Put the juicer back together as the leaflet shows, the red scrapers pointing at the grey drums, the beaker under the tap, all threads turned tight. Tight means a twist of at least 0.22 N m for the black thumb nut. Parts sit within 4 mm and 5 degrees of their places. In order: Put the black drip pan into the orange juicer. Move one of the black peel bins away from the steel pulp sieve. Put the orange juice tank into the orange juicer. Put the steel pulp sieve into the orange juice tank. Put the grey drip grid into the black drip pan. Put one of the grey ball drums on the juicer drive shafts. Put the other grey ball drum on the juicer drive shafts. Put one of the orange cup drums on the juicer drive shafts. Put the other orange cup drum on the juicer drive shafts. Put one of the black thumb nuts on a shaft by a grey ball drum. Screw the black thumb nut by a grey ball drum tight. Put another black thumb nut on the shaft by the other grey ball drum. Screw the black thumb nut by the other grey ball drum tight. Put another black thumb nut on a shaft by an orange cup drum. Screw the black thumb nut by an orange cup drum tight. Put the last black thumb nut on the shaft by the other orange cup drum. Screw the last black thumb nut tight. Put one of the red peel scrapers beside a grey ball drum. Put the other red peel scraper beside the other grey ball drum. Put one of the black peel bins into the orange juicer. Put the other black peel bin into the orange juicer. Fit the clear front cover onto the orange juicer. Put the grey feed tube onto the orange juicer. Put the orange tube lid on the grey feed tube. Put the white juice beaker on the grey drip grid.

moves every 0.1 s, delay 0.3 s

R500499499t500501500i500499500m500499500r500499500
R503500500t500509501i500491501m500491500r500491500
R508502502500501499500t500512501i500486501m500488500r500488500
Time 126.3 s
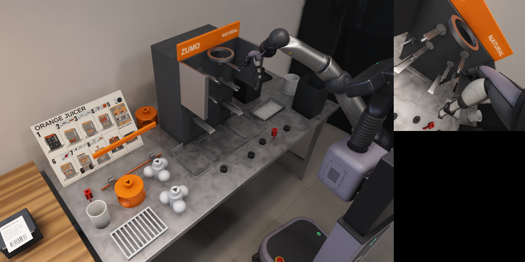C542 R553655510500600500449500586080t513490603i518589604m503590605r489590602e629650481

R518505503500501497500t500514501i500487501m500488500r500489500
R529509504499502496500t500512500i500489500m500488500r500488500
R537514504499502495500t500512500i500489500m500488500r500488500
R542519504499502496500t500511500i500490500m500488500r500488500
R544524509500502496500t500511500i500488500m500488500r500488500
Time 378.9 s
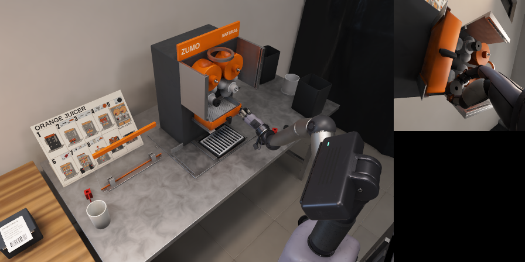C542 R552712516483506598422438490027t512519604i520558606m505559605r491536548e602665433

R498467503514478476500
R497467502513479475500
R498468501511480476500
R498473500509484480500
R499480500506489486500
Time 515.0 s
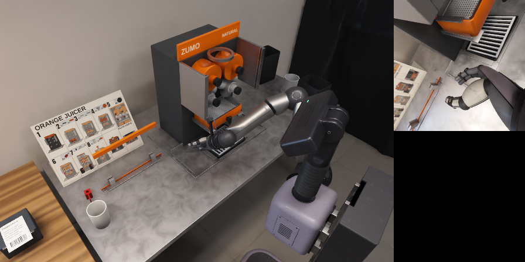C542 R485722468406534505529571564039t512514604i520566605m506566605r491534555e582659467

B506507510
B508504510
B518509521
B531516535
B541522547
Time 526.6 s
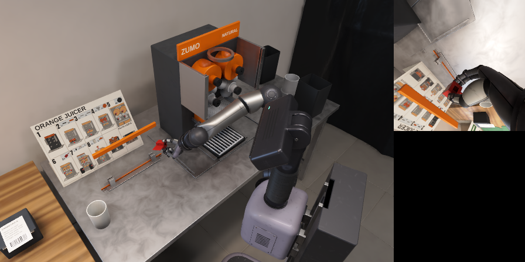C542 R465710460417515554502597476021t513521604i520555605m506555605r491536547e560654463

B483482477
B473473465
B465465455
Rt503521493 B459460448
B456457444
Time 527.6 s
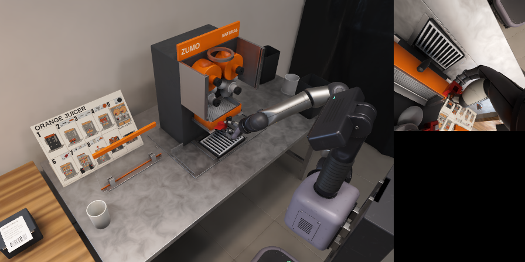C542 R533711490434516574496597476021t513522604i520555605m506555605r491536547e624654467

B483482476
B492491489
hold
hold
hold
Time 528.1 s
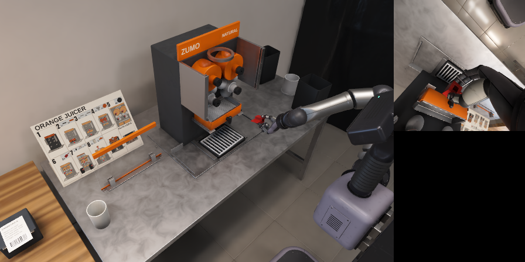C542 R571710497445515582492597477021t513522604i520555605m506555605r491536547e661654462

hold
hold
hold
hold
R499498506500501503500
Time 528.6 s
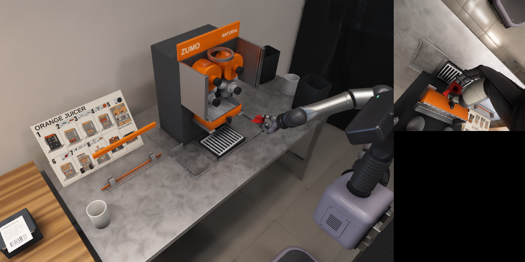C542 R570711497445516582492597477021t513522604i520555605m506555605r491536547e662654462

R499495514499502507500
R498491528498505513500
R498488538497507518500
R498486544497508521500
R499485543497509521500
R500487535497508518500
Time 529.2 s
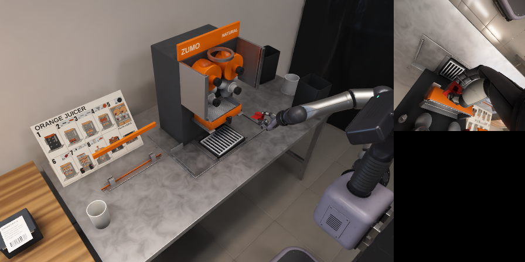C542 R570709503446512584483596476021t513522604i520555605m506555605r491536547e664656463

R501490524498506513500t501521493
R501494513
R500496506
hold
hold
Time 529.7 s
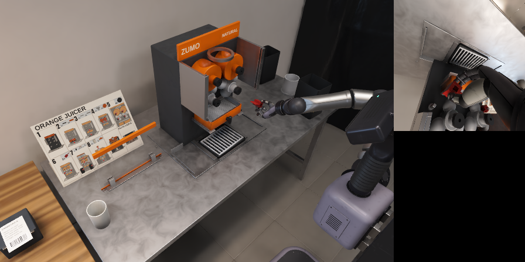C542 R570704518454503589458587475021t513522604i520555605m506555605r491536547e667663466

hold
R496499502500500501500
R492498506
R485497512
R480497517500500501500
R476496521
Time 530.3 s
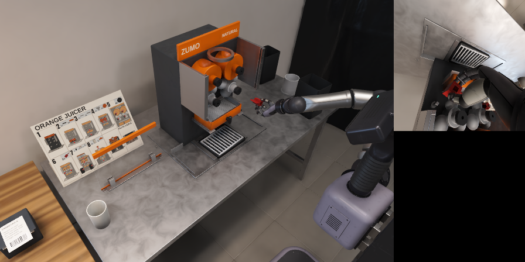C542 R570703519454502589456586475021t513522604i520555605m506555605r491536547e667663467

R475496523500500502500
R477495523
R480494521
R484493520
R486493518
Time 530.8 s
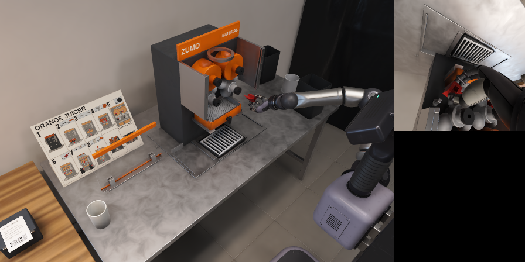C542 R562702527454502589455585475021t513522604i520555605m506555605r491536547e659662469

R489494515
R491495511
hold
hold
hold
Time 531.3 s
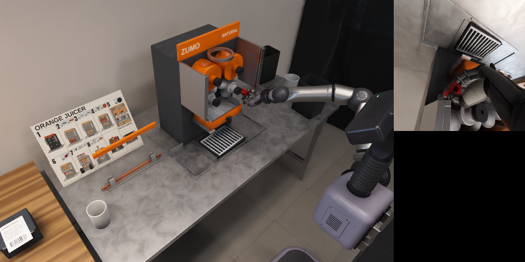C542 R556700535454501589454585475021t513522604i520555605m506555605r491536547e650663470

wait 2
R499499500500500499500
R497499501500500498500
R496499503501500497500
R495499504
R495499504
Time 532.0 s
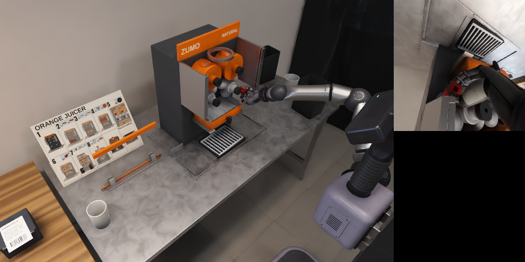C542 R554699537454501589454585475021t513522604i520555605m506555605r491536547e648664470

R495499505
R495499504
R494499505
R494499504
R495499505
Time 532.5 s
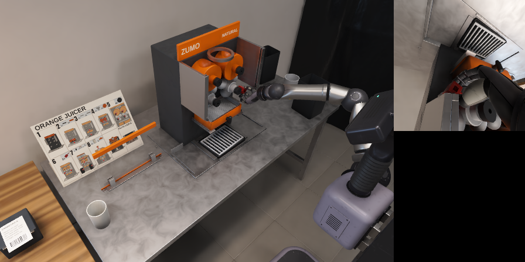C542 R553699539454502589456586476021t513522604i520555605m506555605r491536547e645664471

R495499504
R495499505
R494500504
R494499504
R494499504
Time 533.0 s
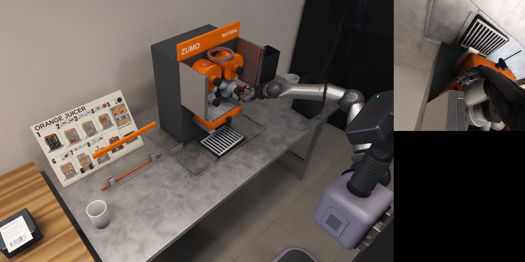C542 R551699541454502589456586476021t513522604i520555605m506555605r491536547e643666472

R494499505
R494500505
R495500505
R494499504
R494499504
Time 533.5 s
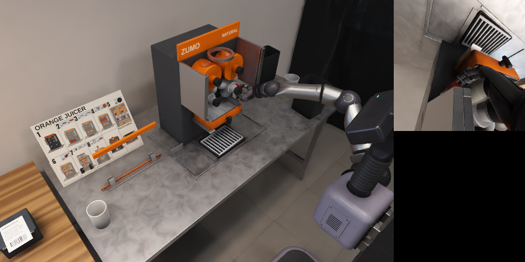C542 R549699544454502589456586476021t513521604i520555605m506555605r491536547e640667472

R494499504
R494499505
R494499505
R495499504
hold
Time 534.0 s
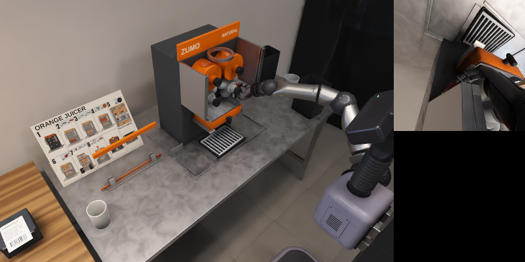C542 R547699546454502589456586476021t513521604i520555605m506555605r491536547e637669473

R499499499
hold
hold
hold
hold
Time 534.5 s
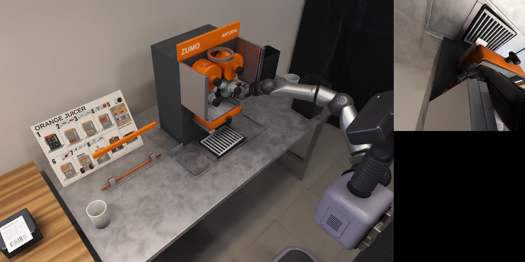C542 R546699547454502589456586476021t513521604i520555605m506555605r491536547e635671473

hold
R498499500
hold
R497499501
hold
hold
hold
R499500500
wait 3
R499500499
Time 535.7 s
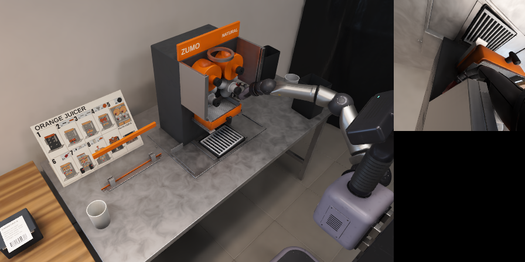C542 R546699547454502589456586476021t513521604i520555605m506555605r491536547e635671473

hold
hold
hold
R499499499
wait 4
Rt501512497i499494498m499495498
Rt500501500i500499500m500499500
Rt500499500i500501500m500501500
Rt500498500i500503500m500503500
Rt500497500i500504500m500504500
Rt500496500i500505500m500506500r500499502
Rt500497500i500504500m500504500r500499504
Rt500499500r500499504
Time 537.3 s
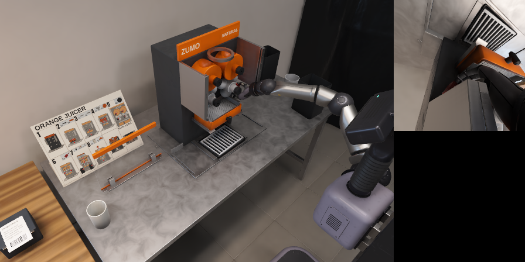C542 R546699547454502589456586476026t513519604i520557605m506557605r491536547e636671473

R501499498r500499505
R502499496t500501500r500499504
R507499490
R515498481r500500502
R524499471
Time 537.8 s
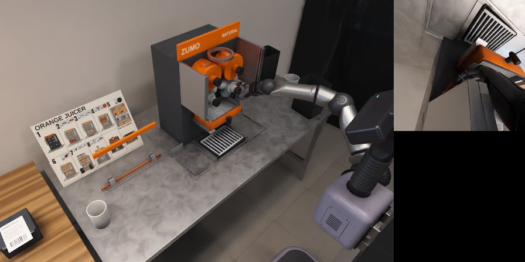C542 R546699547454502589456586476033t513516604i520562605m506562605r491534553e635671473

R531502463
R534505458
R536508456
R534509458501498498500
R531508465503496495500
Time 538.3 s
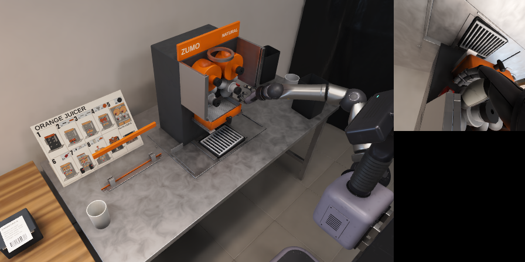C542 R553700538454501589456586476032t513517604i520562605m506562605r491534555e644665471

R524505475506492489500
R515502486511488484500
R508501494514485479500
R505500499515483478500
R504500502516482477500
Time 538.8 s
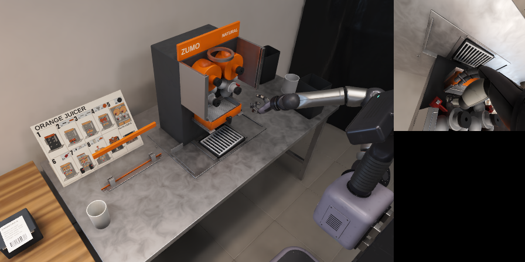C542 R566703524449501586463590477032t513517604i520562605m506562605r491534555e661661467

R504499504516482478500
R504499505516482478500
R504498506516481478500
R504499507516481478500
R504498508517480478500
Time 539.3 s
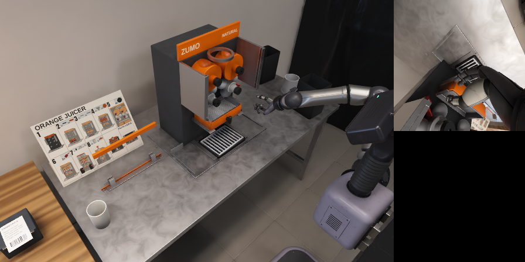C542 R568703524431502572496600493032t513517604i520562605m506562605r491534555e662657464

R505498509518480478500
R505498509518480478500
R504498509518480478500
R504497510518480478500
R503497509515482481500
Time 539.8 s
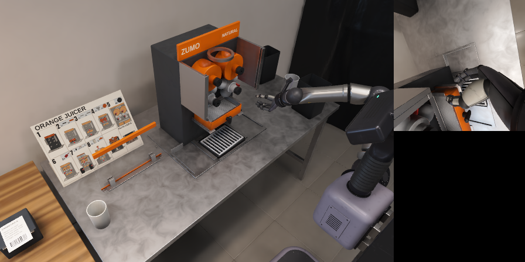C542 R569703526416512553525595519032t513517604i520562605m506562605r491534555e662657464

R502497506510488488500
R501498502505494494500
hold
hold
hold
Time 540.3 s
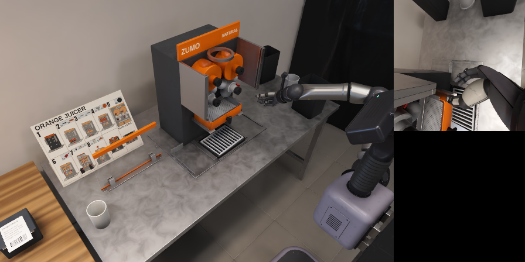C542 R570703530410525536540580545032t513517604i520562605m506562605r491534555e662659465

R500499503506494493500
R502498506512487486500
R503497509516482481500
R503496511518480480500
R503496511518480479500
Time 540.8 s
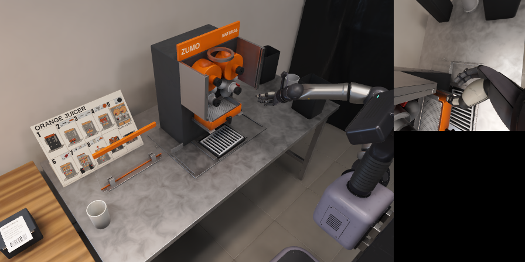C542 R571703530410528533542576550032t513517604i520562605m506562605r491534555e662659465

R503496511519480479500
R503496510519480479500
R503496510519480479500
R502496510519480479500
R502496510519480479500
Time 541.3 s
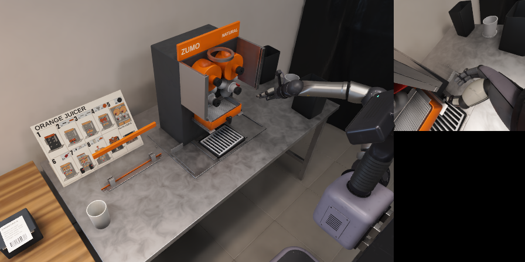C542 R572702534414548518542547577032t513517604i520562605m506562605r491534555e661660466

R502496510519480479500
R502496510519480479500
R502496509519480479500
R502497509520480479500
R502497509520480479500
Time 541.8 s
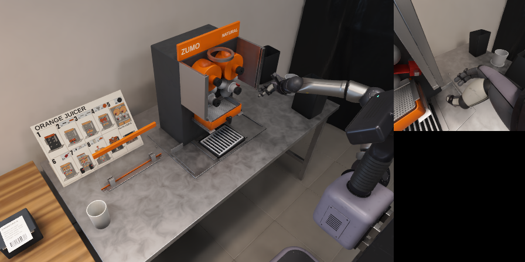C542 R574702539427568510526514595032t513517604i520562605m506562605r491534555e660660467

R502497509520481479500
R501497508520481479500
R501497508520481479500
R501498507520481479500
R501498507520481479500
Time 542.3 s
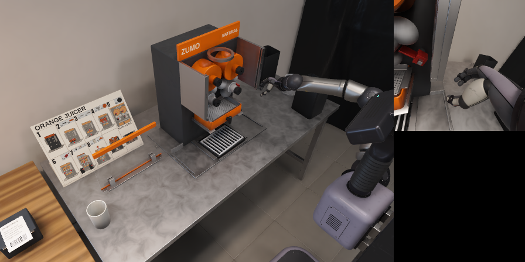C542 R575701543447584514498483599032t513517604i520562605m506562605r491534555e659661468

R501499507520482479500
R501499506518483481500
R501500505515486484500
R500499503511490489500
R500499501507494493500
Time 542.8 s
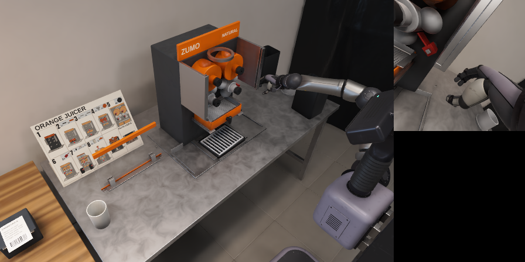C542 R577701547468591527465462586032t513517604i520562605m506562605r491534555e657661468

hold
hold
R500499499
hold
hold
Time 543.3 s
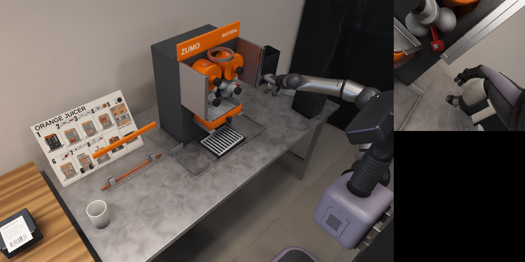C542 R577701548477591535450458576032t513517604i520562605m506562605r491534555e657661468

Rt500499501i500502501
Rt500494501i499508501m500505500r500499504
Rt500484501i499516501m499514501r500501521
Rt500478499i498523499m498522501r498523542
Rt500479497i498517498m498522499r498546541
Rt500487498i499510498r498553523
Rr500532505
Ri500504499r500516498
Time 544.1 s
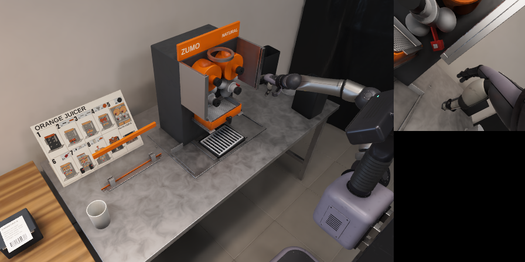C542 R577701548477591535450458576070t513498605i519583606m504580607r490543590e657661468

hold
Rr500504499 B501498500
B504493500
B508486501
B513478501
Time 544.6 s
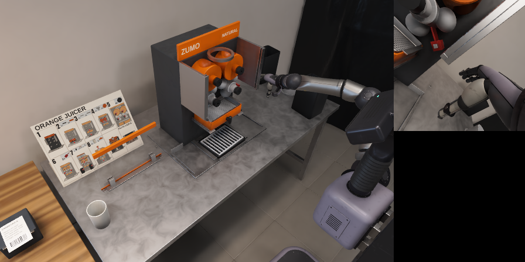C542 R577701548477591535450458576080t513489603i518589604m503590605r489589602e657661468

B518471501
B522464502
B525458502
B527453502
B530449503
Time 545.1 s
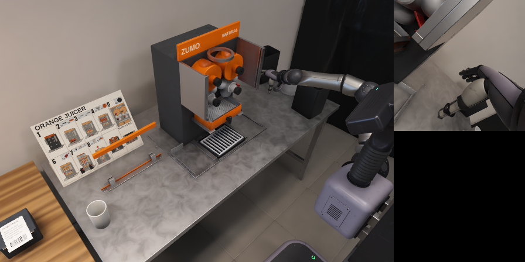C542 R581701559477591535450458576080t513489603i518589604m503590605r489590602e660661478

B533445503
B535442503
B536440503
B536439503
B536439503
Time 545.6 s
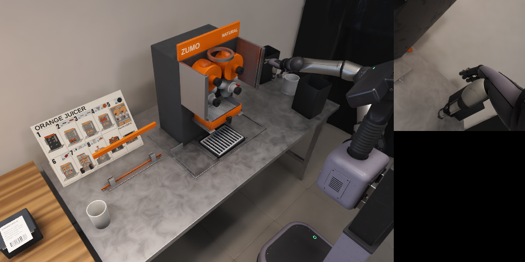C542 R591701588476591535449458575080t513489603i518589604m503590605r489590602e671661506

B535440503
B534442503
B532446503
B530450502
B527454502
